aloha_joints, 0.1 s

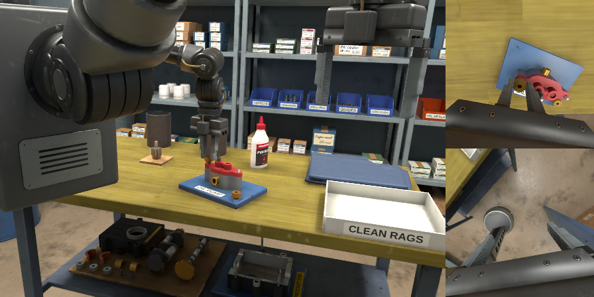R joints 5 135 7 121 -72 43 130, 329 -481 1348, 0 0 -100, 0 -100 0, 110. L joints 96 8 -107 69 -77 11 165, 606 115 1075, 0 0 -100, 24 -97 0, 26. Torso joints 887. Camera -161 -701 1422, 68 67 -28, 71 -71 3
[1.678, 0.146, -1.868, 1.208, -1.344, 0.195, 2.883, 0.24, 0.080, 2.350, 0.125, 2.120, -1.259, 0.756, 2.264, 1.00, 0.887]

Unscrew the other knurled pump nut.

[1.661, 0.147, -1.839, 1.194, -1.365, 0.173, 3.015, 0.00, 0.078, 2.350, 0.125, 2.118, -1.258, 0.755, 2.264, 1.00, 0.887]
